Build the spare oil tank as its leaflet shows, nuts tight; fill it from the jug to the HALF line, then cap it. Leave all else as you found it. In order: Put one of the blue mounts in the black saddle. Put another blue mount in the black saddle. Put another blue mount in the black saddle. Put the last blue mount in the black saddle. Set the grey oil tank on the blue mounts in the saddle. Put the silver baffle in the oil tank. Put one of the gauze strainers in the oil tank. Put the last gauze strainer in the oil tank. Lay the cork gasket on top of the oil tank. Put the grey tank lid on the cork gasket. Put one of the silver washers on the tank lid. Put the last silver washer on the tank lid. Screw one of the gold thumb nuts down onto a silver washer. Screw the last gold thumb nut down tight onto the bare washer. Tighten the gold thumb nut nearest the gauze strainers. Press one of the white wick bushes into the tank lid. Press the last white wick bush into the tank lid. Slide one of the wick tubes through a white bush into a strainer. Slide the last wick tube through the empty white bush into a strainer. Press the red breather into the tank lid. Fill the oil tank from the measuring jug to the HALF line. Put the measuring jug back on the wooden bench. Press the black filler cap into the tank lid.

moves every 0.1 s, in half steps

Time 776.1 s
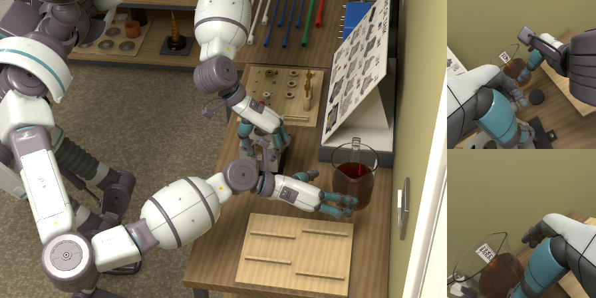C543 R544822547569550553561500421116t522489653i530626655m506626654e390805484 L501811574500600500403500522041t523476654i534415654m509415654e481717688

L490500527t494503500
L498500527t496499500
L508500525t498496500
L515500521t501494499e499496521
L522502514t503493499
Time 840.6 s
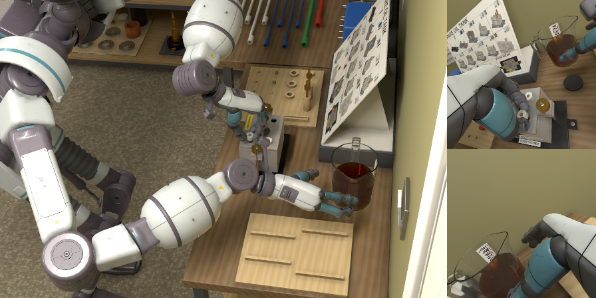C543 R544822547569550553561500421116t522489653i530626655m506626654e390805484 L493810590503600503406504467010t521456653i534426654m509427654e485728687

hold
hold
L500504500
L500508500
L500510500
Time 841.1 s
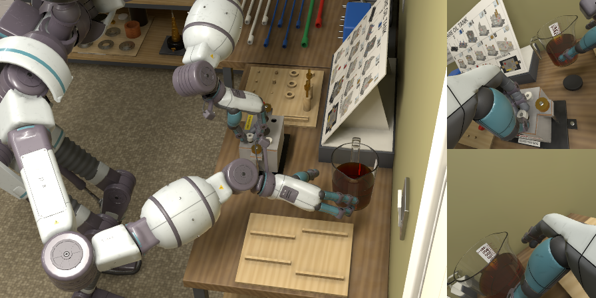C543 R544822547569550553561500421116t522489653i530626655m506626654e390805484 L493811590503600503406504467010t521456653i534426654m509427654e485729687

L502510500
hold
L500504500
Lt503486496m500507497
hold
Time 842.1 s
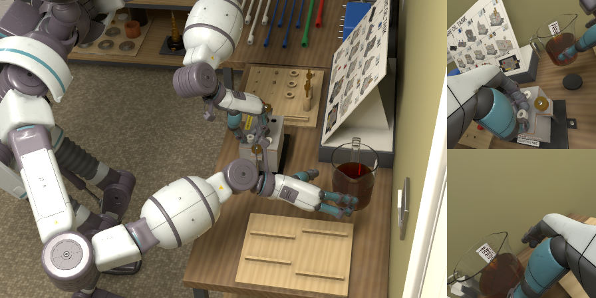C543 R544822547569550553561500421116t522489653i530626655m506626654e390805484 L493812590503600503406504467013t520457653i534424654m509425655e485729687

Lt500502500i500499500m500500499
Lt500504500i500497500m500497500
Lt500508500i500495500m500495500
Lt501509501i499495500m500495500
Lt501509501i499498500m500497500
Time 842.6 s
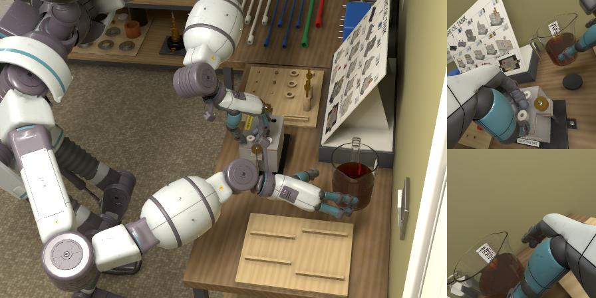C543 R544822547569550553561500421116t522489653i530626655m506626654e390805484 L493812590503600503406504467023t521462652i534419655m509420654e485730687

L500500500t502507501i500501500m500499500
L502486502500498500500t501506501m500501500
L507474505498496500500
L521476512496484501500t500499500e496486511
L533490519497474503500t500497500e495484507
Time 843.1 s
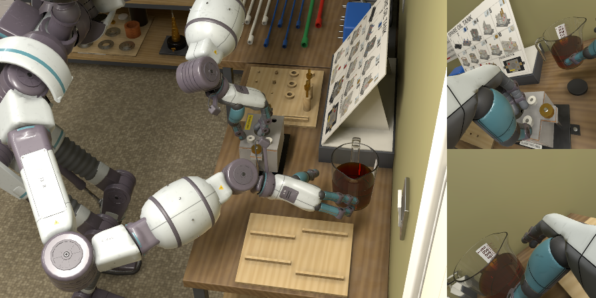C543 R544822547569550553561500421116t522489653i530626655m506626654e390805484 L496808591502600501408503460027t522467653i534420655m509420654e485728689

L533502517497476505500t500496500e494482501
L523510511498484502500e494480501
L512514506498492500500e497492497
L502516502e501504496
L500520502e503510495
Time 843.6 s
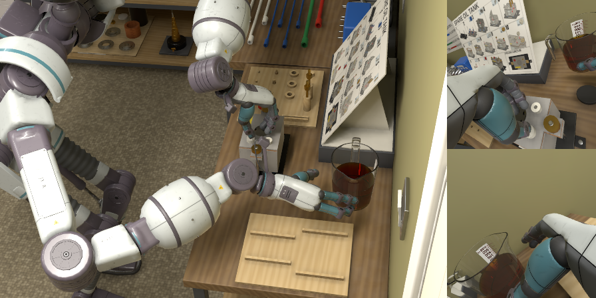C543 R544822547569550553561500421116t522489653i530626655m506626654e390805484 L499809593500600499413500451023t521463653i534420655m509420654e484725689

L500524502
L500524500
hold
L502522502t501502501
L503520503t501503501
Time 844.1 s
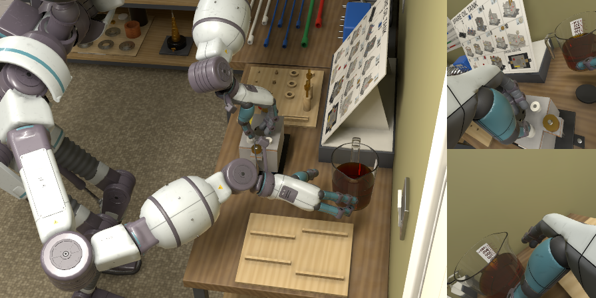C543 R544822547569550553561500421116t522489653i530626655m506626654e390805484 L499810593499600499413499451022t521462653i534420655m509420654e484725689

L502506502
L502492502t501503501
L502484500t501503501
L498480500t501502501
Lt500499500
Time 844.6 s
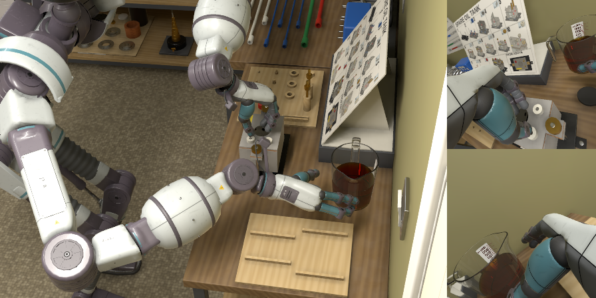C543 R544822547569550553561500421116t522489653i530626655m506626654e390805484 L500807593500600500413500451026t522466654i534420655m509420654e484724689

L498494500
hold
hold
hold
hold
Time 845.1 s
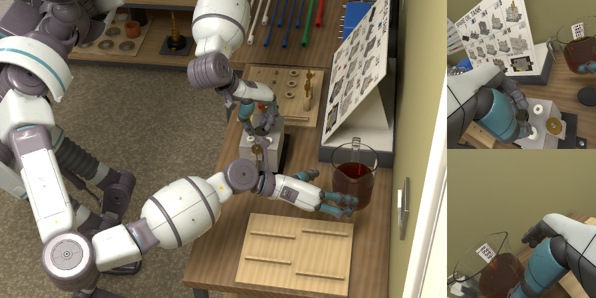C543 R544822547569550553561500421116t522489653i530626655m506626654e390805484 L500806593500600500413500451024t522464654i534420655m509420654e484724689

L525498539t500498500i500501500m500501500e497492540
L552496576t500495499e495492579
L568492601500500502500t500498499i500501500e495500602
L568492601t499500500e491500603
L568494599e488506599
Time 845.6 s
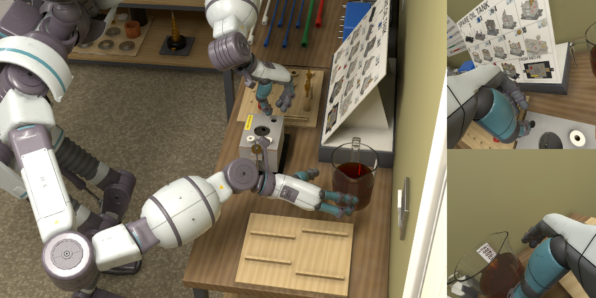C543 R544822547569550553561500421116t522489653i530626655m506626654e390805484 L513805613499600500413499451021t521462653i534421655m509421654e482723707

L565494596e484506592
L565494596e481506588
L565494596e479508587
L565494598e476508583
L563498594e476510575
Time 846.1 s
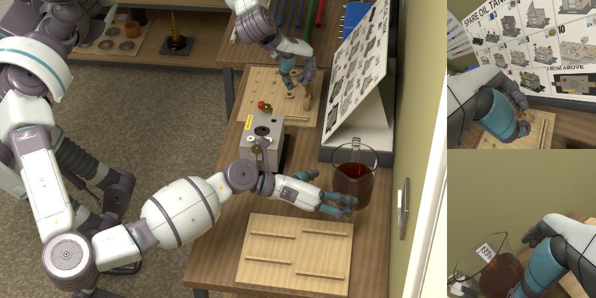C543 R544822547569550553561500421116t522489653i530626655m506626654e390805484 L529804638499600500413499452021t521463653i534421655m509421654e477725731

L553510578e481514560
L538526557e489516540
L519528530e496516519
L508512508
hold
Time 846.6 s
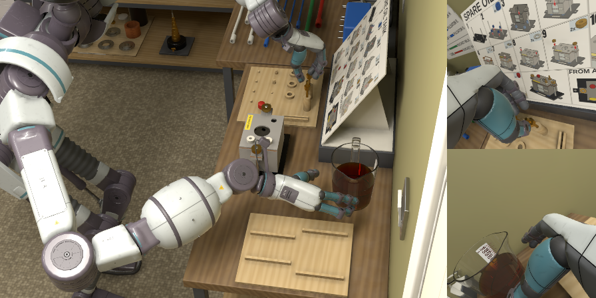C543 R544822547569550553561500421116t522489653i530626655m506626654e390805484 L536808648499600500413500451021t521463653i534421655m509421654e475728740

L498500498
hold
hold
L500520500
L500538500
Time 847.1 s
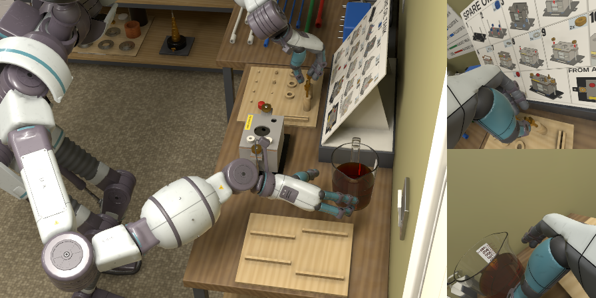C543 R544822547569550553561500421116t522489653i530626655m506626654e390805484 L536810648500600500413500451021t521463653i534421655m509421654e475729740

L500548500
L500542500
L500530500
L500516500
L500504500e500494498
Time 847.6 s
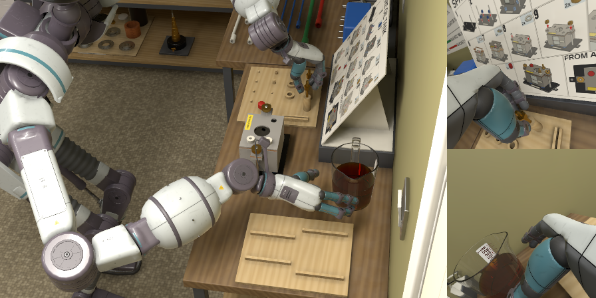C543 R544822547569550553561500421116t522489653i530626655m506626654e390805484 L536818648500600500413500451021t521463653i534421655m509421654e476734739

hold
hold
Lt500498500i500501500m500501500
Lt500494500i500505500m500504500
Lm500504500
Lt500495500i500505500m500504500
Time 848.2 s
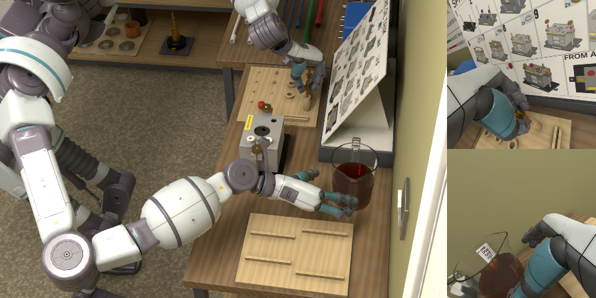C543 R544822547569550553561500421116t522489653i530626655m506626654e390805484 L536818648500600500413500451013t521458653i534425655m509424654e476733739

Lt500495500i500505500m500504500
Lt500500499i500501500m500504500
Lt500497499i499502500m500501500
Lt501490497i499504498m500503498
Lt501487496i499506498m500503498
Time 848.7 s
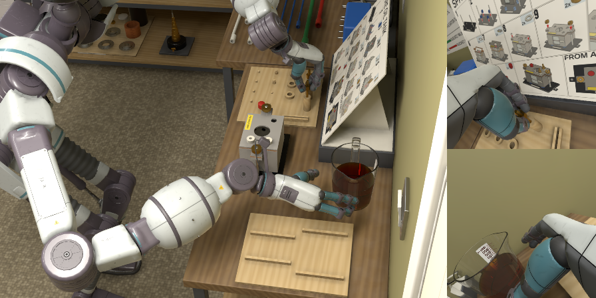C543 R544822547569550553561500421116t522489653i530626655m506626654e390805484 L536818648500600500413500451008t521456653i534428655m509427654e476733739

Lm500504498
L500494500t501489497m500505498
L500470500
L500444500t501489497i499506498
L500428500m500506498e487464505
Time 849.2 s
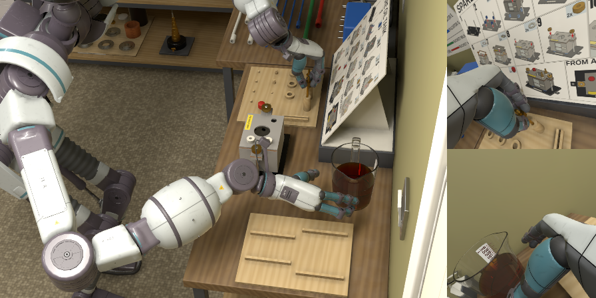C543 R544822547569550553561500421116t522489653i530626655m506626654e390805484 L536813648500600500413500451006t522454653i534428655m509427654e475731740

L498432500t501488496m499506497
L500452498i498506498
L500480500t501487496i498507498m499507497
L502496500
hold
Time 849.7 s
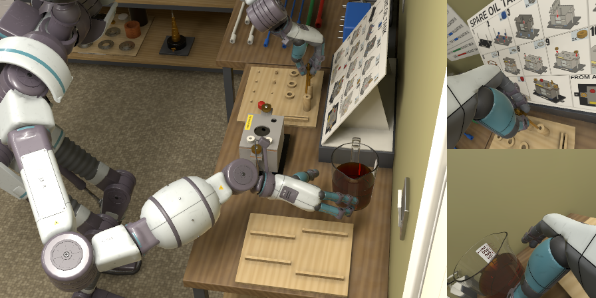C543 R544822547569550553561500421116t522489653i530626655m506626654e390805484 L536803648500600500413500451005t522453653i534429655m508427654e474726741

Li498508497
Lt501486495
L497496497m500507497
L486476474500500498500
L474456449500502498500
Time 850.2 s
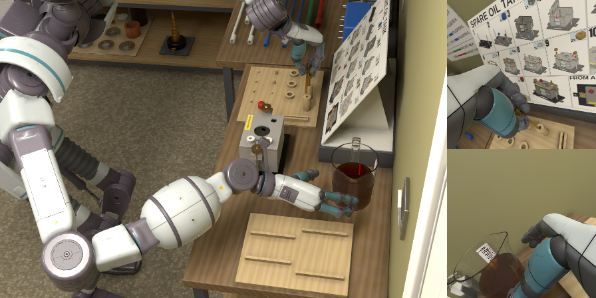C543 R544822547569550553561500421116t522489653i530626655m506626654e390805484 L536802648500600500413500451005t521453653i534429654m508428654e474725739

L460456423502504498500e511466442
L453468410502504498500e515466429
L449478403502504498500e517474422
L450482405500504498500e516480425
L450482405500506498500e512478419
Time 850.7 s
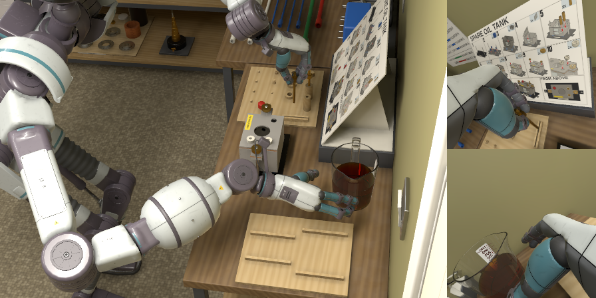C543 R544822547569550553561500421116t522489653i530626655m506626654e390805484 L524793624503600500411503454005t521453653i534429654m508428654e477718722

L450478405e510478418
L449478403500504498500e509482414
L449478403500506498500e505482413
L452480404e502484411
L452482408500504498500e499486414
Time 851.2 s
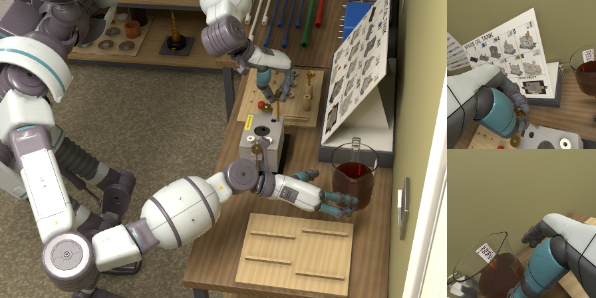C543 R544822547569550553561500421116t522489653i530626655m506626654e390805484 L511787600504600500409504458005t521453653i534429654m508428654e479713700

L459496421500504498500e499494424
L468510440e501502440
L482516467500502500500
L495514489t500486495
L502510502
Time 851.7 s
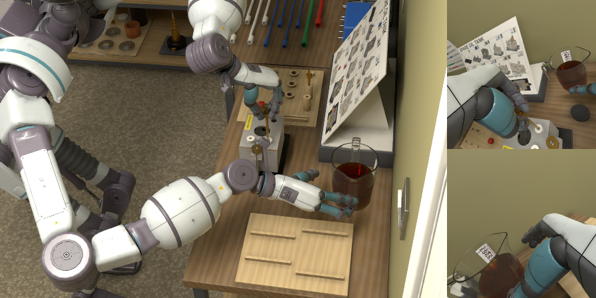C543 R544822547569550553561500421116t522489653i530626655m506626654e390805484 L504789587505600501408505460005t521453653i534429654m508428654e479713687

L500504502
hold
hold
hold
hold
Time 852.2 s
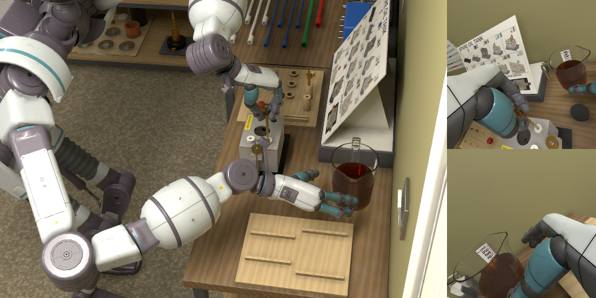C543 R544822547569550553561500421116t522489653i530626655m506626654e390805484 L504789587505600500408505460005t521453653i534429654m508427654e480714687

L502504502
L502506502
L502508502500500502500
L502510500
L500512500
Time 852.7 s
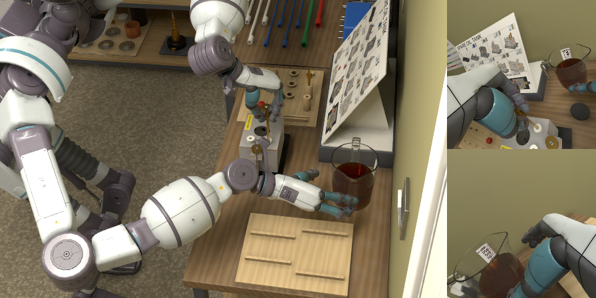C543 R544822547569550553561500421116t522489653i530626655m506626654e390805484 L505791587504600500408504460005t521453653i534429654m508427654e480715687

L500514500
L500512500
L500508500
hold
hold
hold
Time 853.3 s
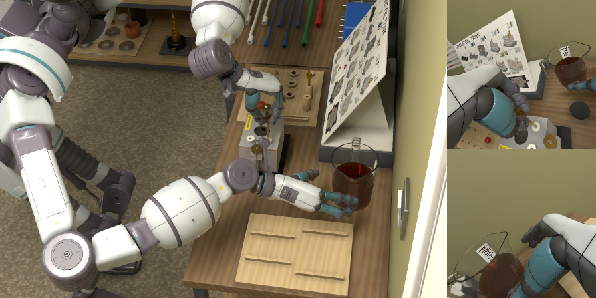C543 R544822547569550553561500421116t522489653i530626655m506626654e390805484 L505793587504600500408504460005t521453653i534429654m508427654e481716687

L500526500
L500550500e506518492
L500564500
L500556500
L498550500
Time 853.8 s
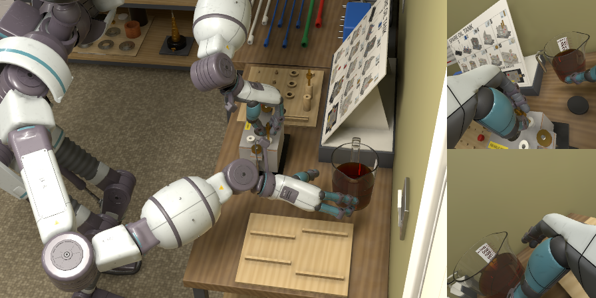C543 R544822547569550553561500421116t522489653i530626655m506626654e390805484 L505803587504600501408504460005t521453653i534429654m508427654e482721685

L500538500t500487496
L500522498
L500512498
hold
hold
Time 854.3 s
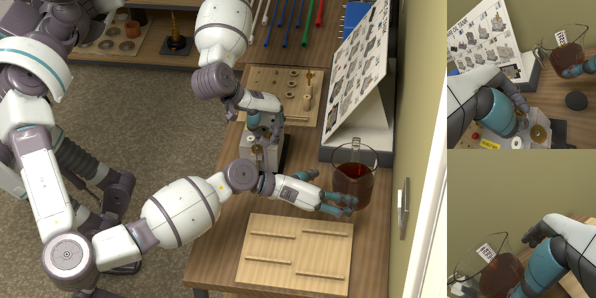C543 R544822547569550553561500421116t522489653i530626655m506626654e390805484 L505810587505600500408504460005t521453653i534429654m508428654e484725684

L500504500
hold
Lt500490497i499506498m500505498
Lt500497499i500502499m500502499
Lt500501500i500499500m500499500
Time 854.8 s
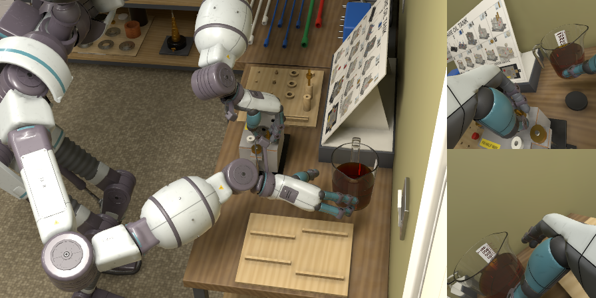C543 R544822547569550553561500421116t522489653i530626655m506626654e390805484 L505810587505600501408504460005t521454653i534429654m508428653e484725684

hold
Li500499500m500499500
Lt500501500i500499500m500498501
Lt500503500i500497500m500496501
Lt500507500i499494500m500492501
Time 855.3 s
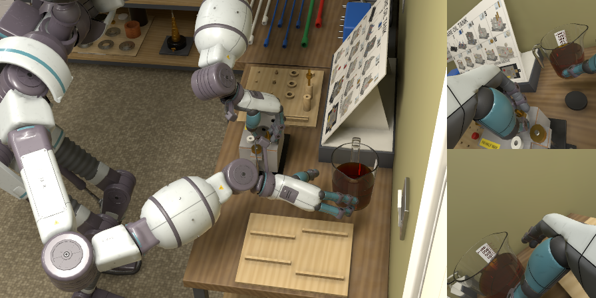C543 R544822547569550553561500421116t522489653i530626655m506626654e390805484 L505810587505600500408504460010t520457653i534426654m508427653e484725684

Lt501506500i499493500m501490502
Lm501490502
L503494503i500499500m501498501
L508462517m500503500e492474520
L516432535m500505500e487458542
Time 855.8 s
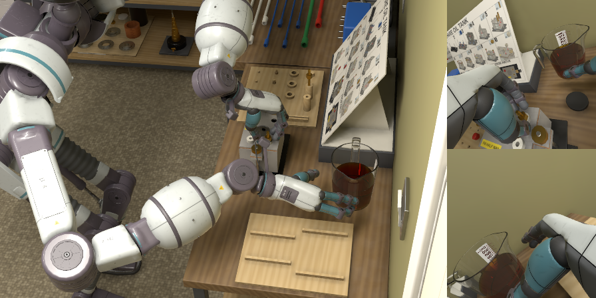C543 R544822547569550553561500421116t522489653i530626655m506626654e390805484 L505808588504600501408504460023t521462653i533421654m509418655e483723686

L529444565500498500500e489468570
L542480593500496502500i500501500e495490594
L549504608500496502500e497508603
L554504609500496502500e493510604
L549508608501496504500e488510601
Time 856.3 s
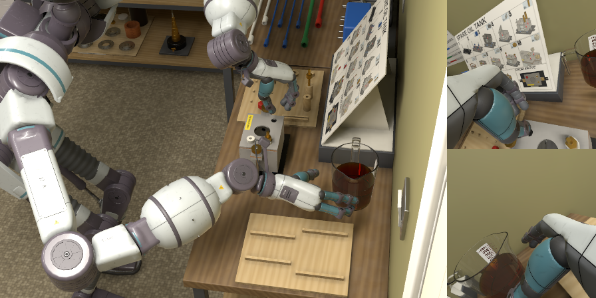C543 R544822547569550553561500421116t522489653i530626655m506626654e390805484 L515801610504600501409503458021t521463653i533422654m509421655e481720709

L549504606498494502500e483508596
L547504606e479508595
L547504608500496502500e476512594
L549504608500496502500e475516588
L551504607500494502500e472514584
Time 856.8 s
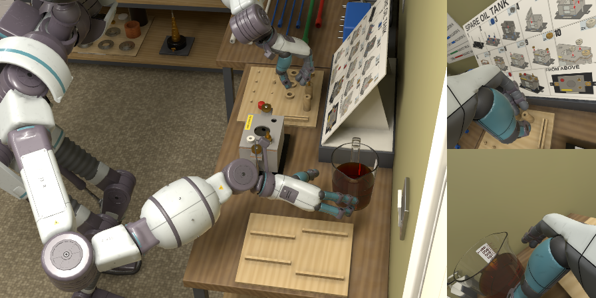C543 R544822547569550553561500421116t522489653i530626655m506626654e390805484 L528803638501600500411501455021t521463653i533422654m509421655e476723733

L551504605e471516578
L548506602500496500500e470518575
L538522586500496500500e476522559
L526532562e486522538
L515528529500498500500
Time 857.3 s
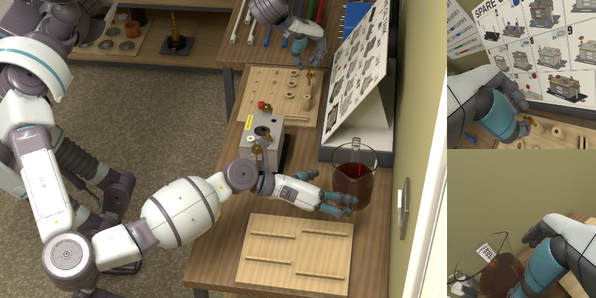C543 R544822547569550553561500421116t522489653i530626655m506626654e390805484 L537806660500600500412500452021t521463653i533422654m509421655e469728750

L506514509
L500506500
hold
hold
hold
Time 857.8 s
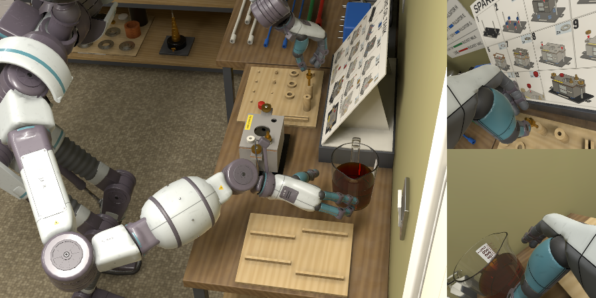C543 R544822547569550553561500421116t522489653i530626655m506626654e390805484 L539809662500600500413500451021t521463653i533422654m509421655e469729751

L498520500
L498538500500500502500
L498548500
L502540500e507512494
L500528500
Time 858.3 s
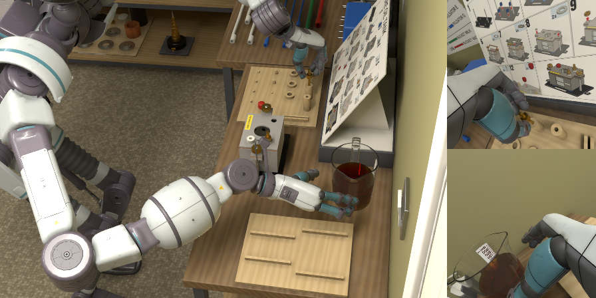C543 R544822547569550553561500421116t522489653i530626655m506626654e390805484 L538816662499600500413500451021t521463653i533422654m509421655e471733750

L500512498
hold
hold
Lt500499500i500501500m500502500
Lt500496500i500504500m500506500
Lt500495500
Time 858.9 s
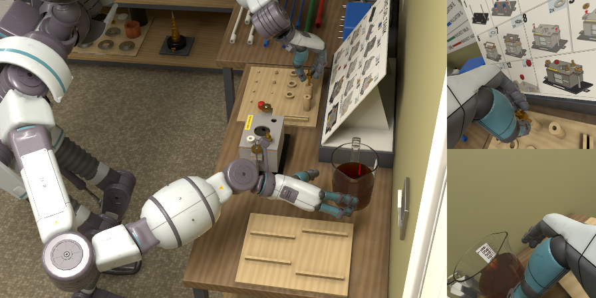C543 R544822547569550553561500421116t522489653i530626655m506626654e390805484 L538819662499600500413500451016t521460653i533424654m509425655e471733750

Lt500496500i500504500m500506500
Lt500496500i500504500m500506500
Lt500501500i501500500m500506500
Lt500501500i500499500m500503500
Lt501493498i499503499m500502498
